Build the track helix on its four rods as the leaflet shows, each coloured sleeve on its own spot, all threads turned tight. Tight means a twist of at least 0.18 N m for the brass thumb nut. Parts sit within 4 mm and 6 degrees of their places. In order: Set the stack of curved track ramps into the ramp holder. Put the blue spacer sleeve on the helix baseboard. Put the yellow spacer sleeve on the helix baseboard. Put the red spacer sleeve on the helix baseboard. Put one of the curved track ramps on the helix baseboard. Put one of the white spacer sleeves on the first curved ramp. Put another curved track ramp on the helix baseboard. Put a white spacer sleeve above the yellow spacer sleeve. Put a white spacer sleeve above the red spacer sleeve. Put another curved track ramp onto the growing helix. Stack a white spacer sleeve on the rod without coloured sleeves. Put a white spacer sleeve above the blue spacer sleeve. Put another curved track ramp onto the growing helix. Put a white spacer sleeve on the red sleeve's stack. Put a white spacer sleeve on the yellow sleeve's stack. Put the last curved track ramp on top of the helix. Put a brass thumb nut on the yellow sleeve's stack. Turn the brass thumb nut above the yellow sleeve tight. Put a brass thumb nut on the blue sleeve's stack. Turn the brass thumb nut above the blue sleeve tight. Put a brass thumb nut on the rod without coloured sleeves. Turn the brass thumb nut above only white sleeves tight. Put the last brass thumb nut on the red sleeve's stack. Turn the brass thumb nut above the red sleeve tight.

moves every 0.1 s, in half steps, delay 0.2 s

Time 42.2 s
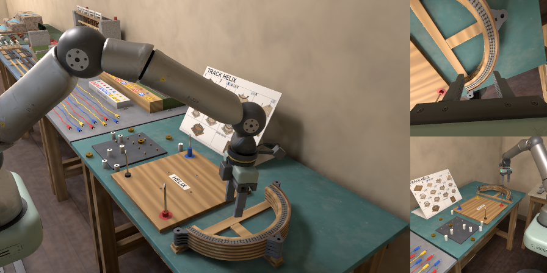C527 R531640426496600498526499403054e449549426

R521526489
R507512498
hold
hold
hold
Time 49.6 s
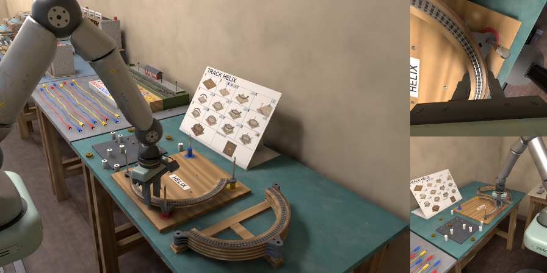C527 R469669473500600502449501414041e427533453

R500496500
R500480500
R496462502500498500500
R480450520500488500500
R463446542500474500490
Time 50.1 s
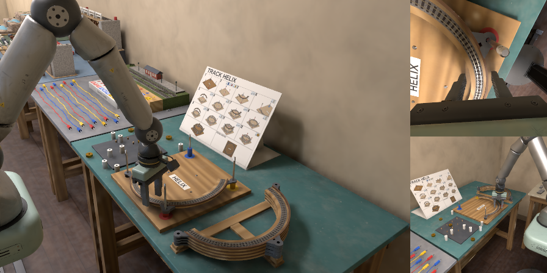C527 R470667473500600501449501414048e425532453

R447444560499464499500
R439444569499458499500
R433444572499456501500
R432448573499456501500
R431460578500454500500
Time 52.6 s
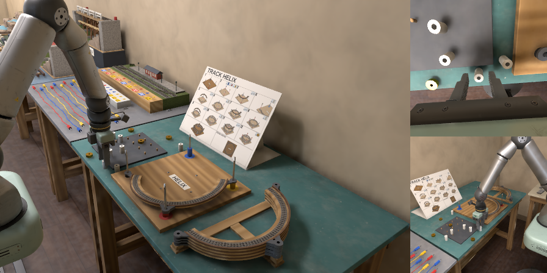C527 R419671529500600500559501419038e410537481

hold
R500500500499500499462
hold
R499500499500500500500
hold
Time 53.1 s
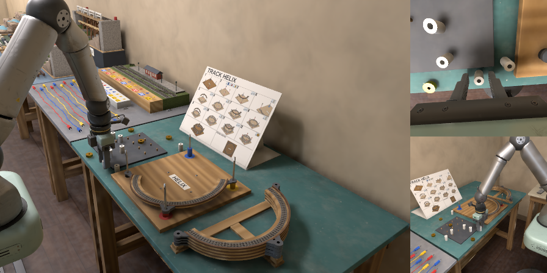C527 R419672529500600500559500419023e410537481

hold
hold
R501478501
R501452501
R503430497
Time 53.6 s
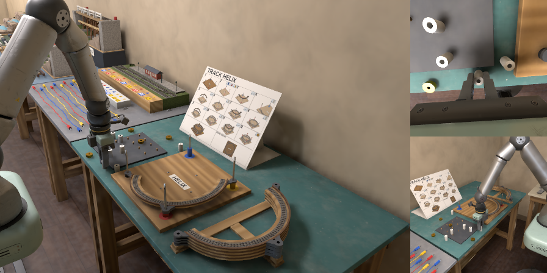C527 R419672528500600500559500419017e410537481

R508418494500498500500
R526418480500494500500
R549424466500490500500
R568432451499486501500
R579438444499484501500
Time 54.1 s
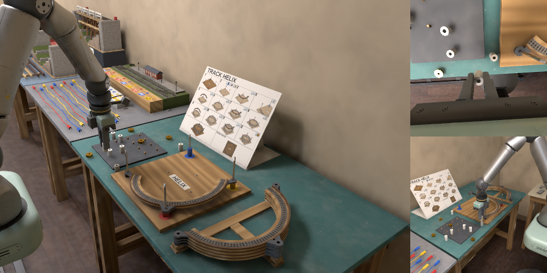C527 R423651525500600501562500421017e406528468

R575446446500486500500
R564456455500488500500
R542478471499492499500
R525500484499496499500
R511508494
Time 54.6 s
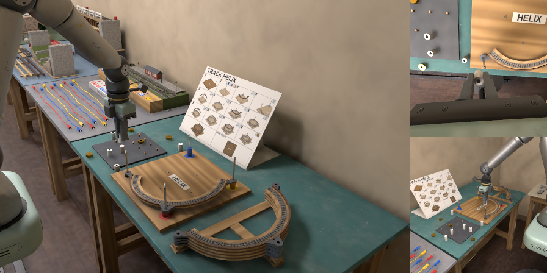C527 R442637512500600501571501430017e404522452

hold
hold
hold
hold
R499514499
R497528500
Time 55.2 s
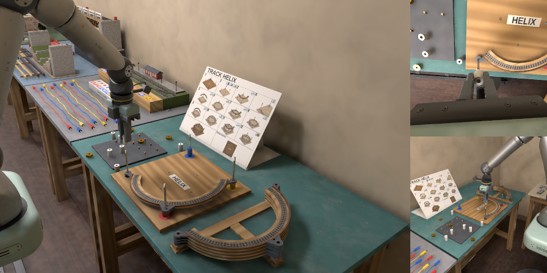C527 R444637511500600500572500431017e405522452

R499528501
R500522500
R501524499
R500532500
R499548501
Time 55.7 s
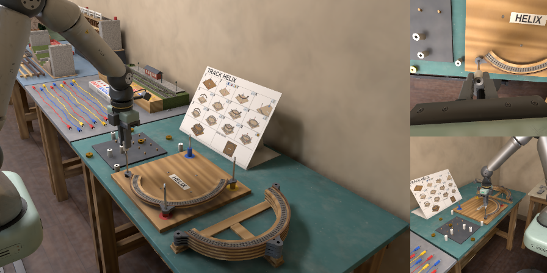C527 R444645510500600500572500431017e409524455

R499566499
R500582500
R500564500e537530528
R500546500
R500530500
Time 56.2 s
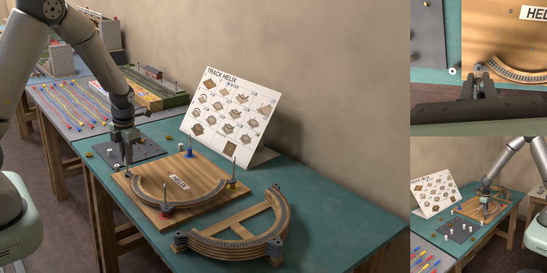C527 R444659510500600500572500431017e415529461

R500512500
hold
R500500500
hold
R500500500500498500519
hold
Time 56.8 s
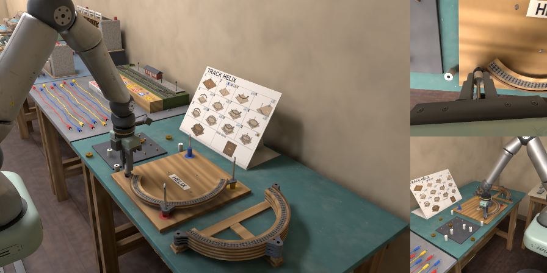C527 R444665510500600500572500431017e419532464

hold
hold
R500496500
R500476500
R500454500
R501430499
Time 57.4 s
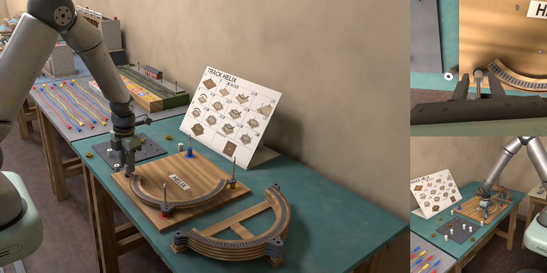C527 R444664510500600500573500431036e418531463

R504416496500502500500
R526424477500504500500
R548446457500506500518
R571472438499510501500
R586490424500512500500
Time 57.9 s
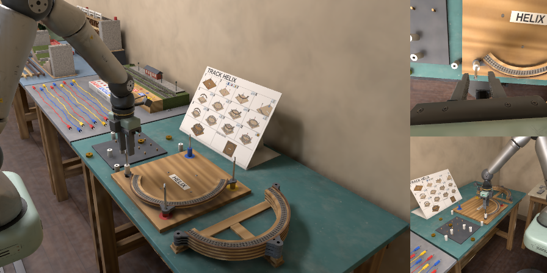C527 R446646508501600500572500430036e411525454

R593500419500512500500
R591502418500512500500
R591502418500512500500
R591500418499512499500
R593500419499512499500
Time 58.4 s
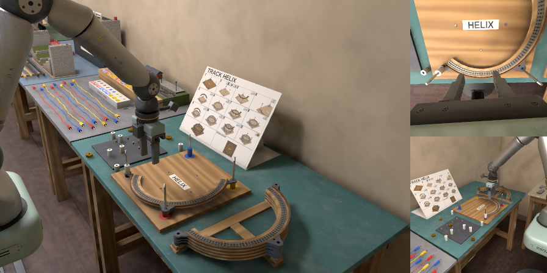C527 R471643486500600500563500422054e417525444

R593500419500512500500
R591500418500512500500
R591500418499512499500
R593500419499512499500e550530467
R593502419500512497500
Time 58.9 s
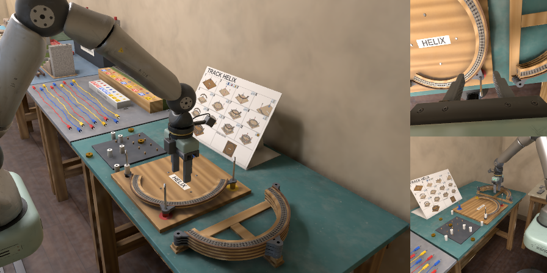C527 R494643465500600500555500416054e427530438

R591502418500512497500
R590500419500512500500
R593500419500512500500
R591500418499512499500
R583502427499512499500
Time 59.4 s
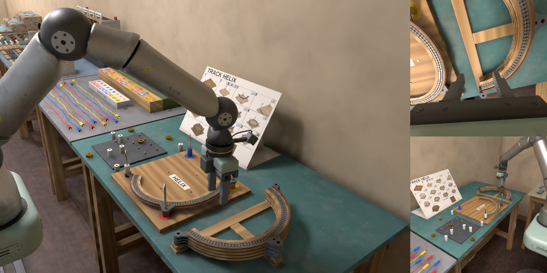C527 R519643442500600500544500410054e441540429

R571506438500510497500
R548518457
R524528479500502500500
R508520494
hold
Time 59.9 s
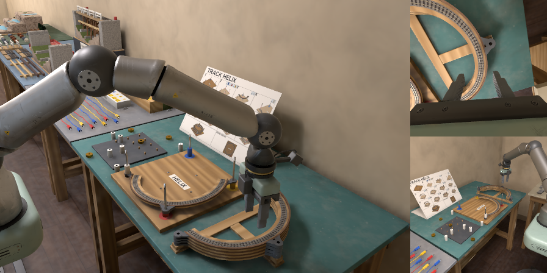C527 R540646423501600500536499407054e455557423

R500500500
hold
R500504500
R499516501
R499532501
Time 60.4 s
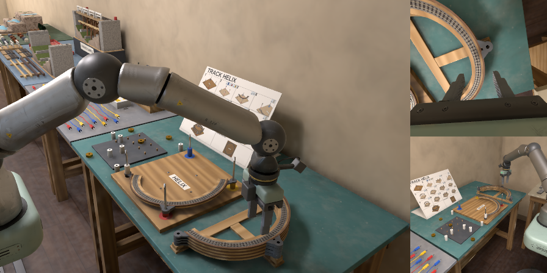C527 R541647423500600500536499407054e456558422

R499544501
R499546501500502500500
R500540500
R500532500
R500524500
